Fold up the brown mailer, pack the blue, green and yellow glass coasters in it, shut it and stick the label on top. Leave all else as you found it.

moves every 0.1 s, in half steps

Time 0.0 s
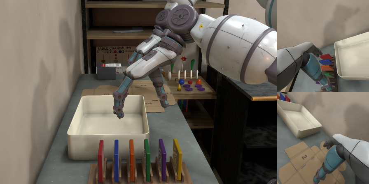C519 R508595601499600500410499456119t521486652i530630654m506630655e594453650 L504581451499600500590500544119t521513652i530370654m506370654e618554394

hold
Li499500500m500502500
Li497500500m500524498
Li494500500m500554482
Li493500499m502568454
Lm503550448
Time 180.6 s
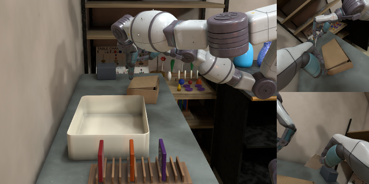C519 R500586633420559513446420526000t522549652i525564654m509555580e661623639 L491594587499600503501503400008t522462653i523421655m509446593e567535479

R532516409496510500500e516506481
R532522409496508500500e513504490
R534524415496508500500e512504497
R536528429496506500500e512502508
R535538458e521500524
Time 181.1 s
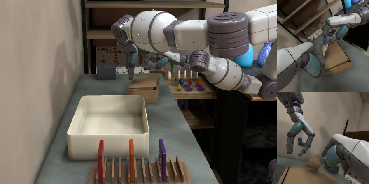C519 R509592611421559516448421533000t522549652i525564654m509555580e665624636 L491594586500600503501503400008t522462653i523421655m509446593e567535480

R533546484500500500500e534502521
R529550497e540504507
R523546499e537506500
R514534498e525504498
R508522499e514502497
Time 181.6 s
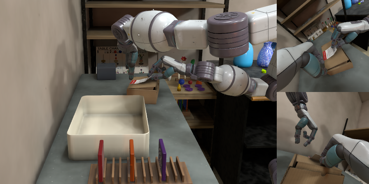C519 R515603610421559516448421532000t522549652i525564654m509555580e674625638 L491594587499600503501503400008t522462653i523421655m509446593e567535480

R502510499e506500498
Ri502491497m500501499
hold
hold
hold
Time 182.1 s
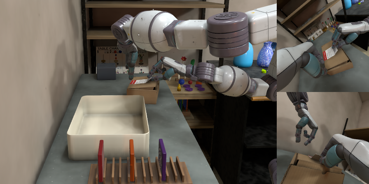C519 R516604610421559516448421533000t522549652i526564654m509556579e675625638 L491594587499600503501503400008t522462653i523421655m509446593e567535480

hold
hold
R498502501
hold
hold
hold
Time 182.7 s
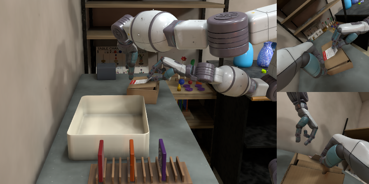C519 R515604610421559516448421533000t522549652i526564654m509556579e674625638 L491594587499600503501503400008t522462653i523421655m509446593e567535480

R503500501t502514495i502484494m500500501 L504504520
R506500504t503519493i503480491 L507510543499502498500
R507500506i503479491 L511516563
R505500507t503520492m500500499 L512518573
L515518578e490504556
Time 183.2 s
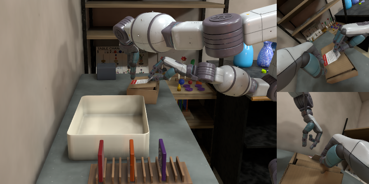C519 R516604611421559516448421533000t523549652i527563654m509556579e676625639 L494597599501600503500503400008t522462653i523421655m509446593e565537489

L513522575500502500500e491502558
L509536559
L508554540
R500500500 L504546520
L500528506
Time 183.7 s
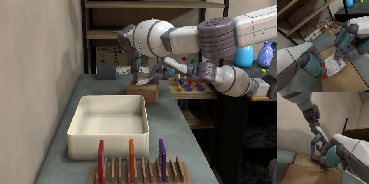C519 R517604611421559517448421533000t523549652i527563655m509556578e676625639 L496607613501600502500502400008t522463653i523422655m509446593e564541501

L499520498
Rt502514495i501484494 L499524498t499499500
Rt501505498i500494498
Rt500499500i500501500
hold
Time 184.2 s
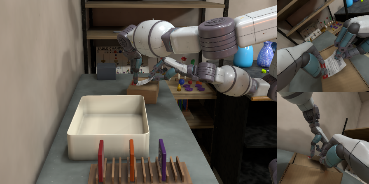C519 R517604611421559517448421533000t522548652i527564655m509556578e676625639 L496607613501600502500502400008t522463653i523422655m509446593e564542502

Ri500501500 Lt498499500
Rt500499500i500501500 Lt498498500
Rt500497500i500503500
Rt500491500i499511499m500499504 Li500499500
Rt500489501i498511500m500498509
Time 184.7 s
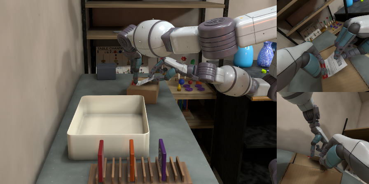C519 R517604611421559517448421532000t522545652i527568655m509556579e676625639 L496607613501600502500502400008t522463653i523422655m509446593e564542502

Rt500489501i497508500m500498509
Rt501491501m500499509
R500500500i498501500m500500506
R506500498m500500503 Lt498498500
R520500496m500501502 Lt497498500
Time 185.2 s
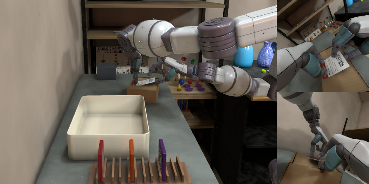C519 R517604611421559517448421532012t521533653i524577655m509554591e676625639 L496607613501600502500502400009t522463654i524422655m509446593e564542502

R534498495t501500500
R549494493e540500507
R554484495499500498500t497501499i500499500m500500501e540498514 Lt494499499i499499500
R535472501501496487500i500496500 L499524498t494502500
R503462501505490474500t499507499i501495499m500500499
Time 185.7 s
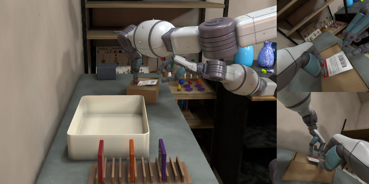C519 R529601610423561516445423532011t522533653i524576655m509554593e684625642 L497607613501600502500502400005t522459653i523422654m509446593e564542502

R473470502507488469500t499502500i500499500m500500501
R456488503504488468500t500504500i500499500 Lt496503501i499498501
R447500502504488468500t500503501m500500501 Lt496504501
R445506503504488468500
R448528504503490471500t500504500e425474528 Lt496505501
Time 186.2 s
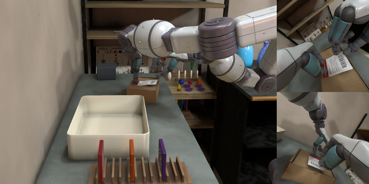C519 R519598610441580512423440521004t522539653i524573655m509554593e662619652 L496607613501600502500502400005t522460653i523423655m509446593e564542502

R457548505498494475500t500504499i500497499e449482517 Lt496505500
R474550504498496486500t501512497i502489497m500500497
R490536502t500503500i500500501m500500499 Lt496506501i499496501
R496524502499500498500t500505499i500497499m500500499
R496520500t500508497i501492497m500500496 Li499495501
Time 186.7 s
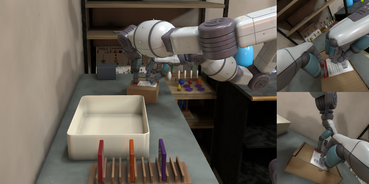C519 R514607610451587510415450518000t522550651i525569654m509554592e656617654 L496607613501600503500503400005t521460653i524423655m509446593e564542502

Rt499493502i500503500m500500501 Lt496506501i499495501
Rt499490503m500500502
R494510502t499488504 Lt496507501i499494501
Rt499487504i499502501
Rt499486504 L496520495t495508501
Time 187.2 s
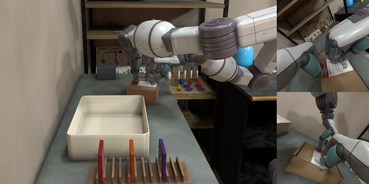C519 R514608610451587510415450518000t522551651i524573655m509554593e656617654 L497607613501600503500503400005t521460653i523423655m509446593e564542502

Rt500485504 L496504495
R494510502t499483504 L496486495t496509502i499494501
R496492502t499482505 L501472497
R502474504t499482504 L510468498t502498500i500502500e496478480
R525460518t499485503 L523482497t504494499i501504499e499484477
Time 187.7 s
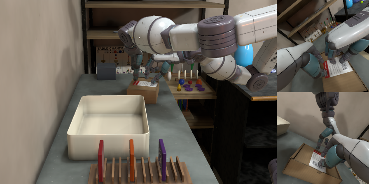C519 R514604611452587510415451518009t521535656i524573655m509554593e655617654 L498602612500600502500502400015t518468654i523418656m509446593e564539498

R545454536t500498500 L533496497e504496472
R541458557t501505498i500504500 L539512495
R524464574t501504498i499507500e521476563 L537526496t501498500
R512466582t501498498i499510500e517472569 L521534498
R510466582t500492499i499511500e518470566 L504536500
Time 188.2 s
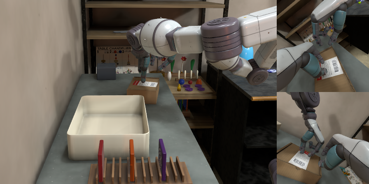C519 R522592629451587510415450518012t522535654i523580655m509555593e660612669 L505606611500600503500503400008t521462653i524421655m509446593e565540492

R512470582t500490500i499512500e519472563 L500532500
R513466579t500492500i499509500e521470561
R511474569t500495500e519474551 L502500499
R505478554e514478540 L500480496t500503500i499498500
R501490528e506488521 L493456468t501506500i499495500
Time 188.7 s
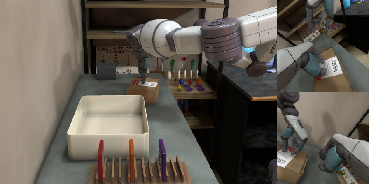C519 R525584647451587510415450518027t521526653i522591655m509555593e665605683 L505604611500600502499502400009t521463653i523421655m509446593e565541492

R501496508 L491442437t501509500i499491500
L493442421t501511500i499490500
L493444421t500508500
L491442426i499496500e510468440
L491446430e510466444
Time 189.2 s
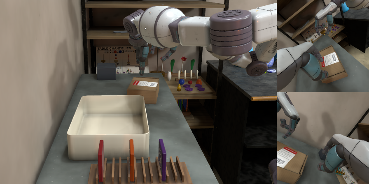C519 R525584647451587510415450518027t521525653i522591655m509555593e665604684 L503588590500600503500503400026t522475653i522410655m509446593e567533475

L493454440
L496466452
L498480473
hold
hold
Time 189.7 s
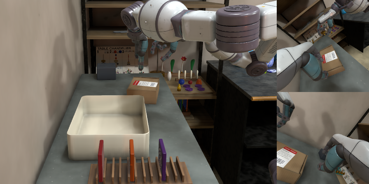C519 R525584647451587510415450518027t521525653i522591655m509555593e665604684 L502581582500600503500503400026t521475653i522410655m509446593e569529468

hold
hold
hold
R501502497 L501502497
hold
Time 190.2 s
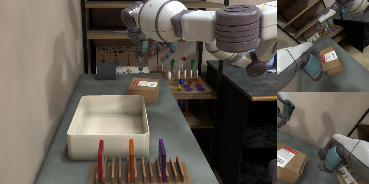C519 R525585647451587510415450518027t521525653i522591655m509555593e665604684 L502582581500600503500503400026t522475653i522410655m509446593e569529468

hold
L500500500
hold
hold
hold
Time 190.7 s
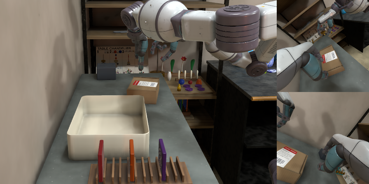C519 R525585647451587510415450518027t521525653i522591655m509555593e665605684 L502581581501600503500503400026t521475653i522410655m509446593e569529468

hold
hold
hold
hold
hold
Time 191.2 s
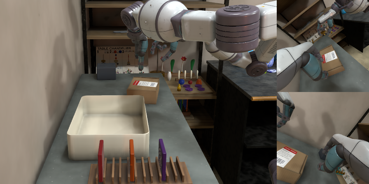C519 R525585647451587510415450518027t521525653i522591655m509555593e665605684 L502581581501600502500503400026t521475653i522410655m509446593e569529468

done
